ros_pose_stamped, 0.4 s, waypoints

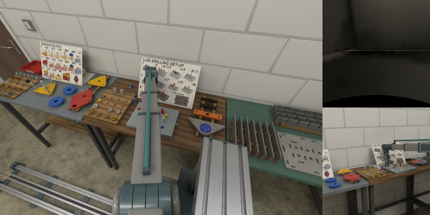R 291 -663 19, 0 16 -99, -100 -4 0, 15. Base. Camera -22 93 786, 20 -67 -72, -96 -29 0
pose: {position: {x: 0.2911, y: -0.6627, z: 0.0187}, orientation: {x: -0.719, y: 0.690, z: 0.056, w: 0.057}}
gripper: {position: 0.0152}
base: {forward: 0.0000, left: 0.0000, turn_left: 0.000}

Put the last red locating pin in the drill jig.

pose: {position: {x: 0.2909, y: -0.6622, z: 0.0322}, orientation: {x: -0.720, y: 0.690, z: 0.054, w: 0.051}}
gripper: {position: 0.0085}
